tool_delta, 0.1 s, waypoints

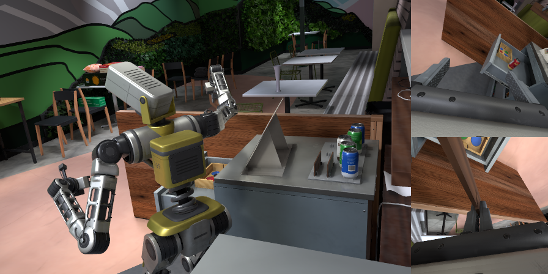R 7 461 2099, -10 88 47, -97 1 -23, 4. L -566 629 1463, 26 33 91, 95 -25 -18, 110. Base. Camera 950, -3 31 95, 100 10 0

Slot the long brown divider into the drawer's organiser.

R529507544506500511496 L500499499 B500500500
